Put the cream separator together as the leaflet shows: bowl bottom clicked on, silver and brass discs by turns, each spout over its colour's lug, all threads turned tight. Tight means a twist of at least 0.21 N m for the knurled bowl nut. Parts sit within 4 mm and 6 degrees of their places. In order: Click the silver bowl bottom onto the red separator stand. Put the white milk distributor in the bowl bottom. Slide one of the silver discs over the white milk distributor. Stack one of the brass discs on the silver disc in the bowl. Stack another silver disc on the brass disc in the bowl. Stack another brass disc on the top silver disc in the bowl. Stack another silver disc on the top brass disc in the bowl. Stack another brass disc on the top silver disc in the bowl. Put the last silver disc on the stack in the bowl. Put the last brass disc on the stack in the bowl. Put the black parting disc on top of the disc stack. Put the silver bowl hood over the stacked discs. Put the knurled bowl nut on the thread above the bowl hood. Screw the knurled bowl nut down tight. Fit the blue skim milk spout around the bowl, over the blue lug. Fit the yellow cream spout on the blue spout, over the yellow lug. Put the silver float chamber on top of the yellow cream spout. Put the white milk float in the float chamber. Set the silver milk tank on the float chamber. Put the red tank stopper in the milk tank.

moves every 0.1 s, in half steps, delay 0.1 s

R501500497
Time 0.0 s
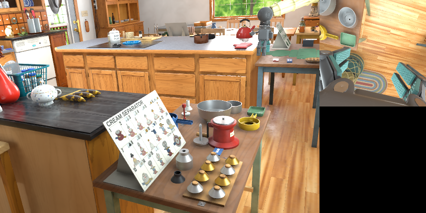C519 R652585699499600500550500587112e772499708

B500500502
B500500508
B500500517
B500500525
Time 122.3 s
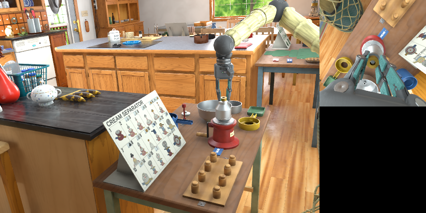C519 R564605569500600500404500529028e651517646

R500500500502608499500
R500500500502606499500e505456473
R500500500502606499500
R500500500502606499500e505454469
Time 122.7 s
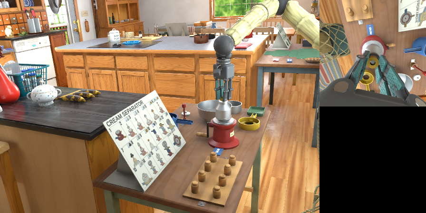C519 R564605569500600500454500589028e652507641

R500500500502608499500
R500500500500608500500e506452462
R500500500502602499500e505454460
R500500500502576499500
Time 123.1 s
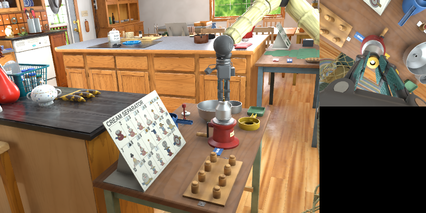C519 R564605569500600499531501595028e654497633

R500500500500540500514
R500500500500478500500e499512512
R500500500502420499500e493540535
R498500501503392501500
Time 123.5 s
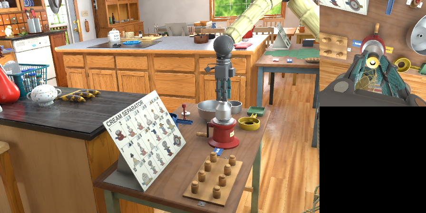C519 R564605569500600499539501592042e653499634

R499500498500388500500e493552541
R501498497500388500500
R500500500500388500500e494550537
R500500500500390500500
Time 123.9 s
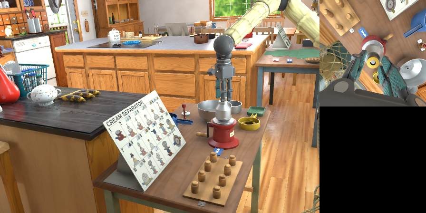C519 R564605569500600500458500591042e652509642

R499502498500392500500e492546529
R499500498500394500500
R500500500500394500500e494544523
R500500500499394498500
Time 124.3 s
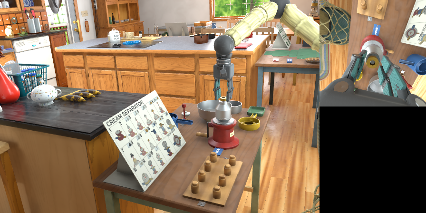C519 R564605569499600500406499533042e651518648

R500502500499394498500e495540521
R499500498500394500500e494538519
R501500497500394500460
R499500498500448500460e497518508
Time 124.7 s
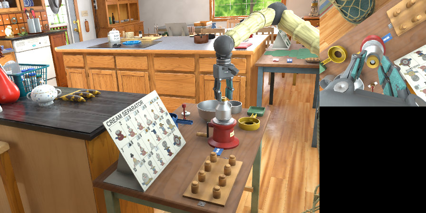C519 R564605569499600500410499456041e650526651

R500500500500534500464
R500500500500590500500e505472488
R500500500500606500500
R500500500500610500500e506462481
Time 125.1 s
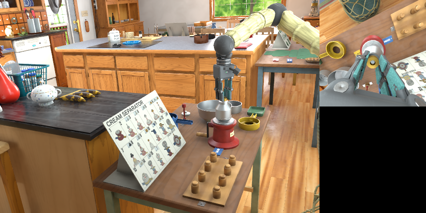C519 R564605569500600500402499481028e651522649

R500500500502608499500e503462479
R500500500502608499500e505460478
R500500500502608499500e506458475
R500498500502606499500
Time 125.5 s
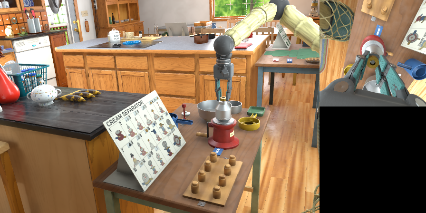C519 R564605569500600500419500558028e652514645

R500498500500606500500e506456471
R500498500500608500500e506458471
R500498500502608499500e504454467
R500498500502606499500
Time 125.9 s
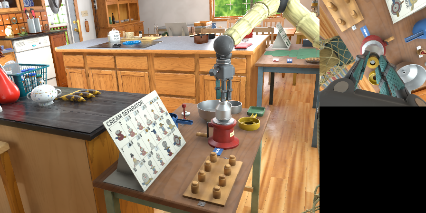C519 R564605569500600499485501599028e653504638

R500498500500606500500e507450459
R500498500502588499500
R500500500502560499514e501472475
R500500500500502500500
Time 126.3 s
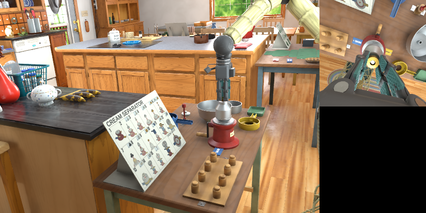C519 R564605569500600499551501586028e654496631

R500500500500438500500e495530527
R500500500500400500500e493548541
R499500498500390500500
R499500498500388500500e494552538
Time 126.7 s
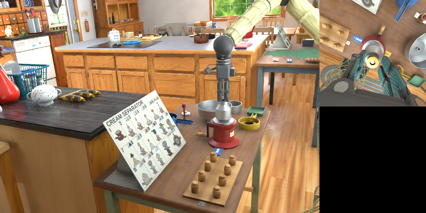C519 R564605569500600499507501600042e653504638

R499500498500388500500
R500500500500388500500e494550534
R500500500500390500500
R500500500500394500500e495544527
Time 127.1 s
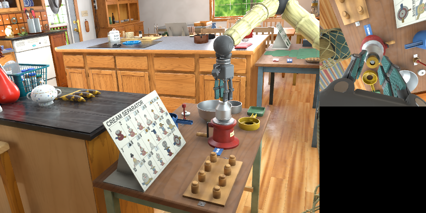C519 R564605569500600500431500572042e651514645

R499500498500394500500
R499502498500394500500e494540523
R499500498500394500500
R500500500500394500500e496540520
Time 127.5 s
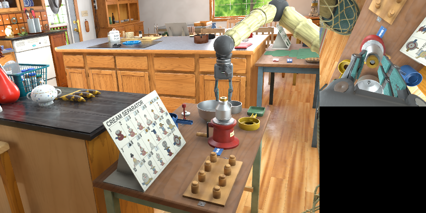C519 R564605569499600500400499502042e650522649

R502500499500394500500
R500500500500408500500e496534515
R499500498500446500500
hold
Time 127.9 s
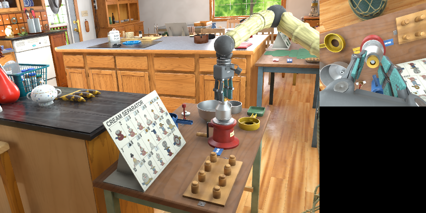C519 R564605569499600500423499437042e649529652

R500500500500498500500
hold
hold
R499500498500544500460
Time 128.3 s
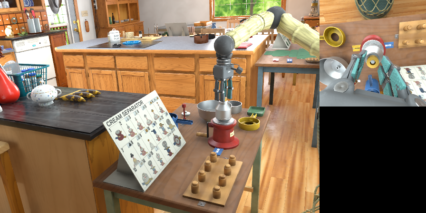C519 R564605569499600500425499434042e650529652

R501500497500590500460e503470487
R501498497500606500461
R499498498500606500500e505464482
R499498498500606500500
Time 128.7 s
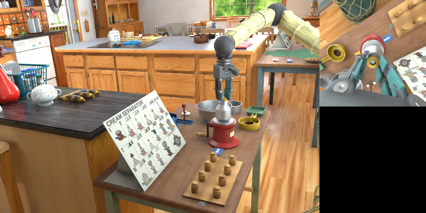C519 R564605569499600500401499490029e650522649

R499498498500608500500e505464479
R499498498500608500500
R499498498500608500500e505460478
R499498498500606500500
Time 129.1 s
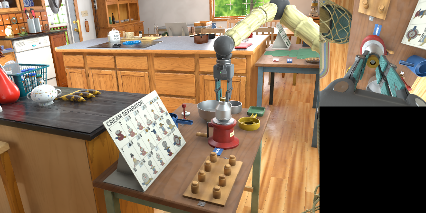C519 R564605569500600500424500565029e652513645

R497498499500606500500e504456471
R497498499502608499500e505456469
R497498499502608499500
R497498499501606502500e507450461
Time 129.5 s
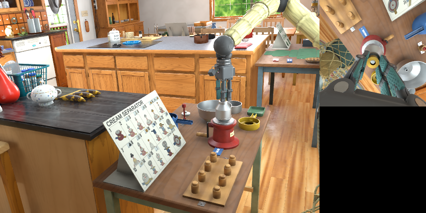C519 R565605569501600500493500600029e653504638

R497498499501602502500
R498498501500578500500e505464469
R498498501502540499512
R498498501501476502500e498512510
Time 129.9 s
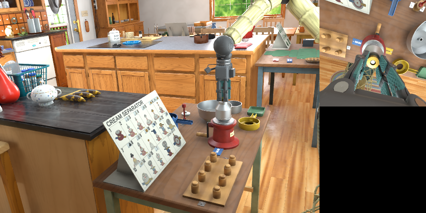C519 R564606569500600499554501584029e653496631

R500500500501420502500e495540536
R500502500500394500500
R500500500499388498500e493552539
R499500498500388500500e492554538
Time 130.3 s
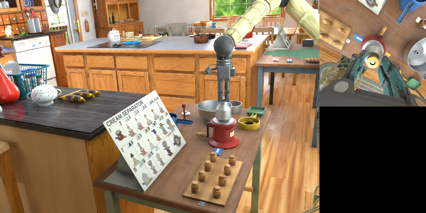C519 R564605569500600500499500600042e652505639

R500500500500388500500
R500500500500390500500e494546528
R499500498500394500500
R500502500500394500500e494542523
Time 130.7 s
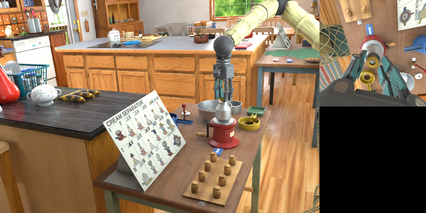C519 R564605569500600500426500567042e651515645

R500500500500394500500e494542523
R501500497500394500500
R500500500500394500500e494538519
R499500498500392500500
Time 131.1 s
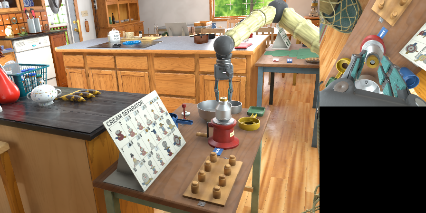C519 R564605569499600500400499494042e650524650

R500502500500394500460e495538516
R500500500500450500460
R500500500500534500463
R499498498500590500500e503470487
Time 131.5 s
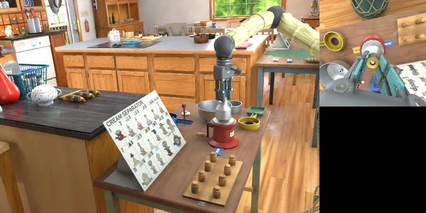C519 R564605569499600500415499447028e650527651

R499498498500608500500
R499498498500610500500e505462482
R499498498502608499500
R499498498500608500500e505462478
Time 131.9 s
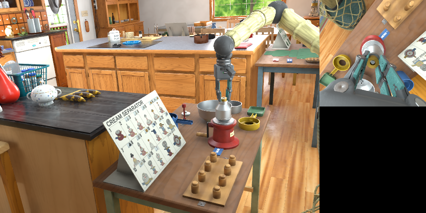C519 R564606569500600500402500522028e651519648

R499498498501608502500
R500498500500608500500e506460475
R499498498502608499500e506460475
R499498498502608499500
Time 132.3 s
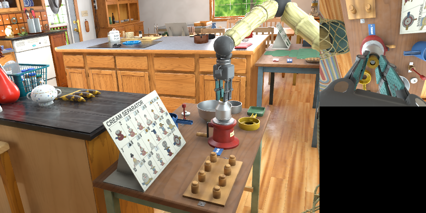C519 R564606569500600500447500585028e652510643

R499498498500606500500e506452466
R499498498501606502500e506454466
R500498500500606500500
R500498500502588499500e505458464
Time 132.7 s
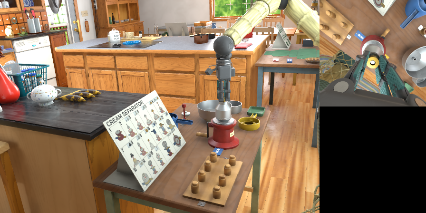C519 R564606569500600499524501597028e653500635

R500498500502558499514
R500500500500502500500
R500500500500438500500e494528525
R500500500500400500500e493548539
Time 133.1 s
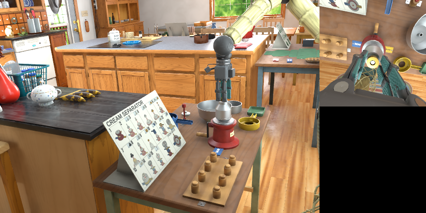C519 R564606569500600499545501589042e653500635

R498500501500390500500e493552539
R499500498500388500500e491552536
R499500498500388500500
R500502500500390500500e494546529
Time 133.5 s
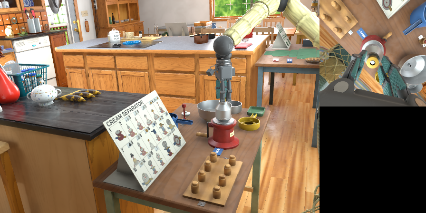C519 R564605569500600500466500594042e652510642

R500502500500392500500
R500500500500394500500e494542525
R499498498500394500500
R501500497500394500500e493540521
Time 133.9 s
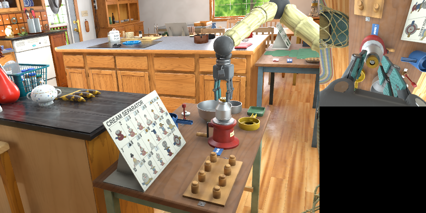C519 R564605569500600500408500540042e650519647

R500500500500394500500
R500500500500394500500e496540520
R500500500500394500500
R499502498500408500500e495532513
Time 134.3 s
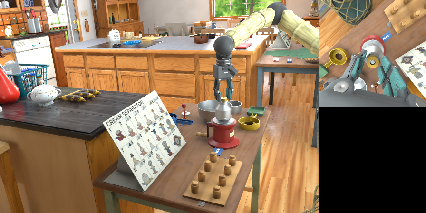C519 R564605569499600500407499463042e650527651

R499500498500446500500
hold
hold
R502498499500544500460
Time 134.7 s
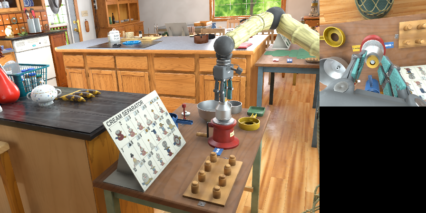C519 R564606569499600500425499434042e649529652

R500500500500588500460e504472489
R500500500500606500460
R499500498500608500471e505466484
R499500498500608500500e505466482
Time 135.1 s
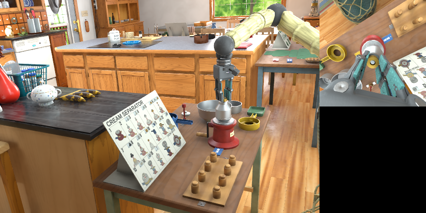C519 R564606569499600500401499490028e650522649

R499500498500606500500e504464480
R499500498500606500500e505460478
R499500498502608499500e504460476
R500500500502608499500
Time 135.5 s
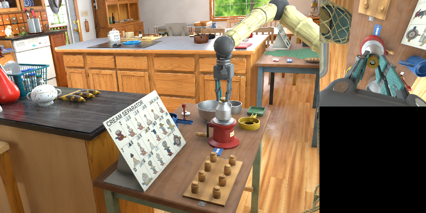C519 R564606569500600500423500564028e651515645

R500498500500606500500e506456472
R499498498500606500500e505458473
R499498498502606499500
R499498498502606499500e504452462
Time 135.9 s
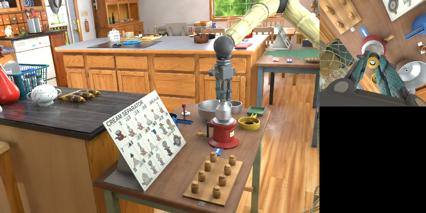C519 R564606569500600499492501600028e652504638

R499498498500602500500
R500500500500578500500e505464469
R500500500502542499514
R500500500502476499500e498512510
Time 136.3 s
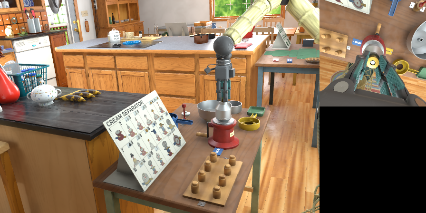C519 R564606569500600499554501584028e653497633

R500500500500418500500
R498500501500394500500e493550541
R500500500500388500500
R499500498500388500500e491550536
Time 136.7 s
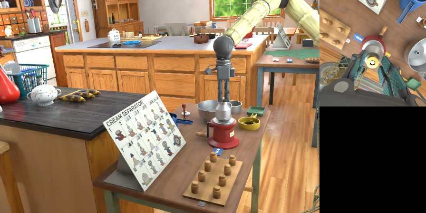C519 R564606569500600500499500600042e652506640

R499500498500388500500
R500500500500390500500e494546528
R500500500500392500500
R500500500500394500500e494544525
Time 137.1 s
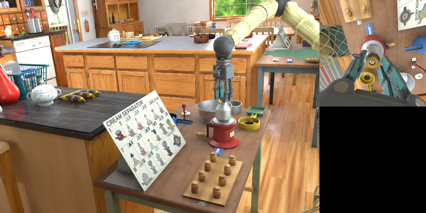C519 R564606569500600500426500567042e651516646

R499500498500394500500
R499502498500394500500e495540521
R502500499500394500500
R502500499500394500500e495538518
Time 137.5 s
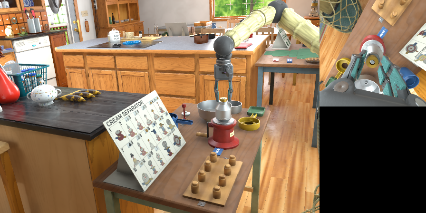C519 R564606569499600500400499494042e650524650

R499500498500394500460
R499502498500448500460
R500500500500534500460e504492498
R499498498500590500471
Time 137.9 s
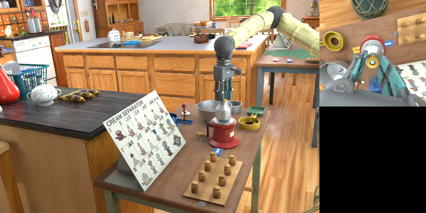C519 R564606569499600500415499447029e649527652

R500498500500606500500e504468485
R500498500500608500500
R500498500500608500500e504464480
R500498500502608499500
